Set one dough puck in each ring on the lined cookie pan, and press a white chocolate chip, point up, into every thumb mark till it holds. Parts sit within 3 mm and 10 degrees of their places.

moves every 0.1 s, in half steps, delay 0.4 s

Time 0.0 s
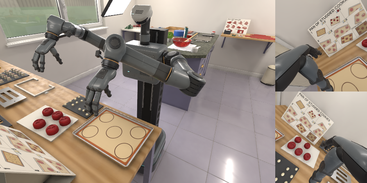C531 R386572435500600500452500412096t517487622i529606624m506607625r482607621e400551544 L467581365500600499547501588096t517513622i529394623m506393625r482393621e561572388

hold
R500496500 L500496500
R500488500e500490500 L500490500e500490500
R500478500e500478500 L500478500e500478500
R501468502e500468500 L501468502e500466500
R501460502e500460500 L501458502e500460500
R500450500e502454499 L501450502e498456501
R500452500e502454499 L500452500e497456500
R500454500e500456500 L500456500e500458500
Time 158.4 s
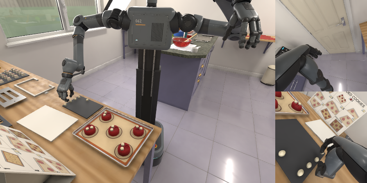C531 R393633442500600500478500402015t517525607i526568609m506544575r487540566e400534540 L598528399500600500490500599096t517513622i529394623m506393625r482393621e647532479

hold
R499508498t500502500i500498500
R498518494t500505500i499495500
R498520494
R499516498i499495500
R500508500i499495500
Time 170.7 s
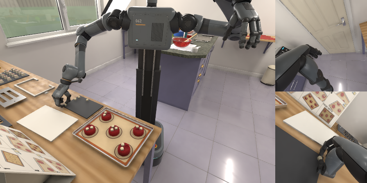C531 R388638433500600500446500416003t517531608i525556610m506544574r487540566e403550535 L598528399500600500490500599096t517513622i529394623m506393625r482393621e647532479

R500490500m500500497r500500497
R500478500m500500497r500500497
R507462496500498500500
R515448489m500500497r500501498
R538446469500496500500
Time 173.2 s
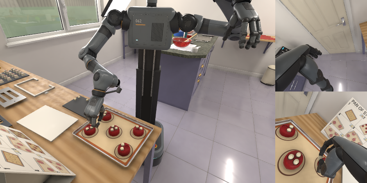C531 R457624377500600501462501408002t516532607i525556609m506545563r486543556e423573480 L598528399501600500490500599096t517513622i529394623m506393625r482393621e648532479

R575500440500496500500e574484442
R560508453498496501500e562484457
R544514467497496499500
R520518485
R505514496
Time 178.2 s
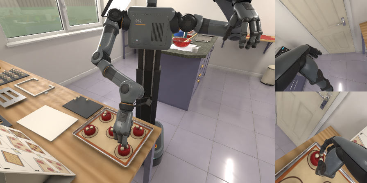C531 R489626356500600500469500405011t517527607i526566610m506543575r487540566e449571457 L598528399500600500490500599096t517513622i529394623m506393625r482393621e647531479

R445496537500522500500
R428500551500528500500
R418502558500528500500e446516554
R414502566502526499500e442512559
R414500570502522499500
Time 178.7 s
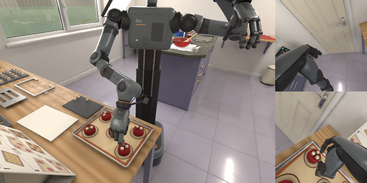C531 R485624359500600500466500406014t517525607i526568609m506543575r487540566e445572460 L598528399500600500490500599096t517513622i529394623m506393625r482393621e647531479

R419500573501520502500
R422502576501518502500
R427500579502516499500
R428500583502512499500e450490579
R431500586501512502500e449482582
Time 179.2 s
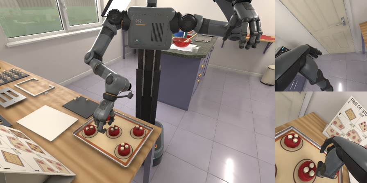C531 R463624375501600500444500417015t517525607i526568609m506543575r487540566e431576475 L598528399500600500490500599096t517513622i529394623m506393625r482393621e647532479

R434502587501510502500
R439502590502508499500
R443500590502508499500
R446500593500508500500
R450502597501506502500e472450595
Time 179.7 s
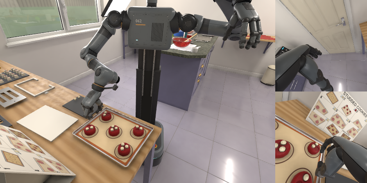C531 R444624397500600500433500426015t517525607i526568609m506543575r487540566e418575497 L598528399500600500490500599096t517513622i529394623m506393625r482393621e647532479

R453504600503506501500e476440592
R457504598e483436590
R463514592500504500500e494442584
R470524581500504500500e502452571
R480534561e507472548
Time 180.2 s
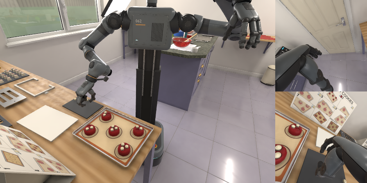C531 R428624422500600500428500430015t517525607i526568609m506543575r487540566e409566522 L598528399500600500490500599096t517513622i529394623m506393625r482393621e647532479

R487538538500502500500e511494526
R493532517
R497522505
R501512502
hold
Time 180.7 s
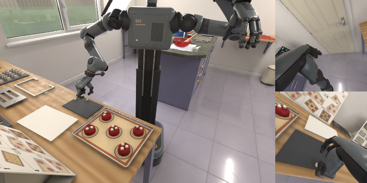C531 R420629445500600500426500432015t517525607i526568609m506543575r487540566e408552543 L598528400500600500490500599096t517513622i529394623m506393625r482393621e647531479

hold
hold
R497508499t500502500i500497500
R493518498t500505500i499495500
R495520497
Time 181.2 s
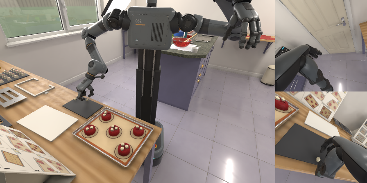C531 R419634447500600500426500433015t517525607i526568609m506543575r487540566e409553544 L598528399500600500490500599096t517513622i529394623m506393625r482393621e647532479

R497516499i499495500
R500508500t500502500i499495500
Ri500495500
Rt500502500i500495500
R500500500t500503500i500495500
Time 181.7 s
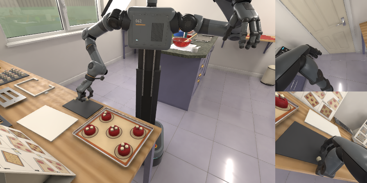C531 R418637447500600500426500433009t517528607i525563609m506543575r487540566e410555544 L598528399500600500490500599096t517513622i529394623m506393625r482393621e647532479

Rt500499500i500499500
Rt501501499i500498498
Rt501504498i500496497m500500497r500500497
Rt501506498i500495497
Rm500500497r500500497
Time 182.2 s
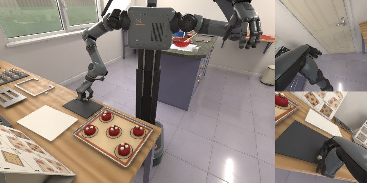C531 R418638447500600500426500433003t517531608i525557609m506543575r487540566e410556544 L598528399500600500490500599096t517513622i529394623m506393625r482393621e647532479

R500498500t501506498i500494498m500500497r500500497
R500490500t501506498m500500497r500500497
R500480500500502500500m500500497r500500497
R503464495500506500500t501507498m500500497r500500497e490486495
R506450485502510499500
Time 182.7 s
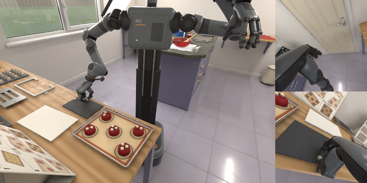C531 R418638447500600500426500433002t517532607i525556608m506544572r487540563e410556544 L598528399500600500490500599096t517513622i529394623m506393625r482393621e647532479

R513448458502512499500m500500497r500501498
R524456431501514502500
R531470416500516500500
R531484410500516500500i500494496m500501498r500501499
R531494410500516500500e523562398
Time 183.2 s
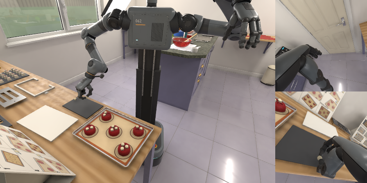C531 R418631446500600500423500436001t517532607i525555609m506544567r487540559e408553543 L598528399500600500490500599096t517513622i529394623m506393625r482393621e647532479

R533496409500516500500e528552394
R533498409500516500500
R533500409500514500500
R533500409500514500500
R533498407500516500500
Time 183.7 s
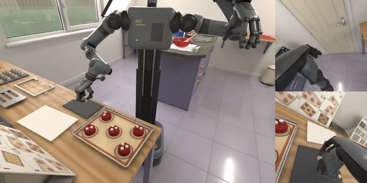C531 R426624424500600500415500448001t517532608i525555609m506544564r487542557e412570521 L598528399500600500490500599096t517513622i529394623m506393625r482393621e647532479

R532500412500516500500
R530502419498514501500e545498412
R523508436498512501500e536494429
R516514453500510500500
R509516476
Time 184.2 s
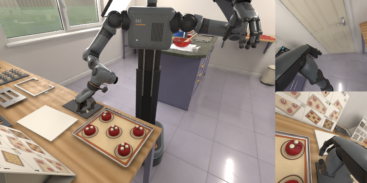C531 R435624399500600501408501461001t517532608i525555609m506545563r487542557e423579493 L598528399500600500490500599096t517513622i529394623m506393625r482393621e647531479

R502512493
R498508501498500501500
hold
hold
hold
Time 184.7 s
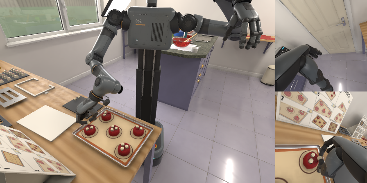C531 R440626384500600501404500471001t517532608i525555609m506545563r487542557e433579476 L598528399500600500490500599096t517513622i529394623m506393625r482393621e647532479

R498508501
R499518503
R499520503
R499516503
R499512503
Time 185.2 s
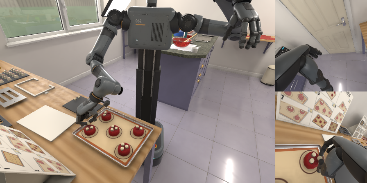C531 R440627384500600500404500471001t517532608i525555609m506545563r487542557e433579477 L598528399500600500490500599096t517513622i529394623m506393625r482393621e647532479

R500508500
R500504500
hold
hold
Rt501503499i500496498
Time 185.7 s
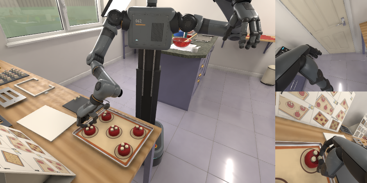C531 R440632384500600500404500471001t517532608i525556609m506545563r487542557e434580477 L598528399500600500490500599096t517513622i529394623m506393625r482393621e647532479

R500500500t500501500i500499500
R500498500t500499500i500501500
R500496500t500498500i500502500
R500488500t500497500i500502500
R503480503t500497500i500503500
R513482506t501496500i501507500m500499504r500499504
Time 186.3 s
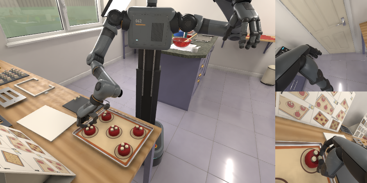C531 R440632384500600500404500471002t516532608i525556609m506545563r487542557e434580477 L598528399500600500490500599096t517513622i529394623m506393625r482393621e647532479

R520490510t501499500m500499507r500498506
R520496508m500499507r500498506
R512504504i500501499m500500506r500500505
R503514503m500500505r500500504
R499524503
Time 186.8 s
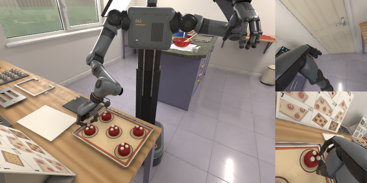C531 R441629385500600500404500471008t517528608i525561610m506544564r487542558e434580478 L598528399500600500490500599096t517513622i529394623m506393625r482393621e647532479

R495532504i500501501
R495538504i500502503
R496538506i500504505
hold
R502522506e496500501
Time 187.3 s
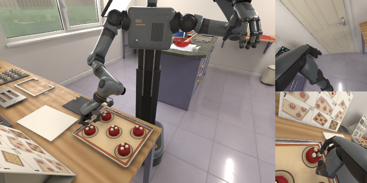C531 R443630386499600500404499471009t517528608i525563606m506543574r487540566e435581478 L598528399500600500490500599096t517513622i529394623m506393625r482393621e647531479

R504508505i500507509
R505498503i500508509
R505492503i501510510
R503482501
R500476500
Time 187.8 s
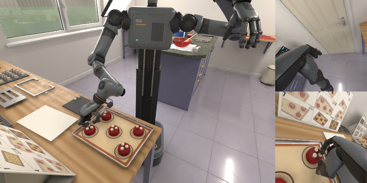C531 R443631386499600498404498471007t517528608i525560603m506543575r487540566e434581478 L598528400500600500490500599096t517513622i529394623m506393625r482393621e647532479

R497482499i500503501
Ri500496496
Ri500494495
hold
hold
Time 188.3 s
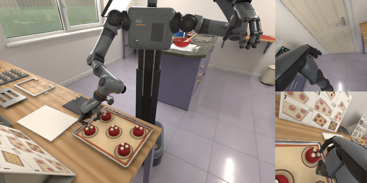C531 R444626386500600500404500471012t517528608i526570614m506543575r487540566e434580478 L598528399500600500490500599096t517513622i529394623m506393625r482393621e647532479

R500498500500494500500
R502496499500488500500
R504492499500482500500
R506492498500478500500
R509494495499474498500
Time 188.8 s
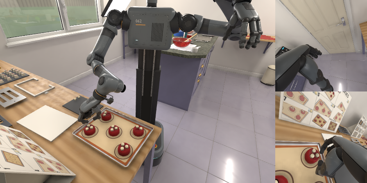C531 R444625386500600500404500471010t517528608i526565609m506543575r487540566e434580478 L598528399500600500490500599096t517513622i529394623m506393625r482393621e647532479

R511500494499472498500
R509504495500474500500
R506508498500480500500e484492508
R502506499498486501500
R502504499498492501500
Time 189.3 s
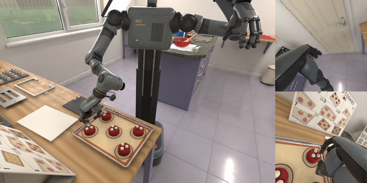C531 R445624385500600500411500454010t517528608i526565609m506543575r487540566e430579480 L598528399500600500490500599096t517513622i529394623m506393625r482393621e647532479

hold
hold
R490496509t500497500i500503500
R482494521499498498500
R470496537499488498500t500497500
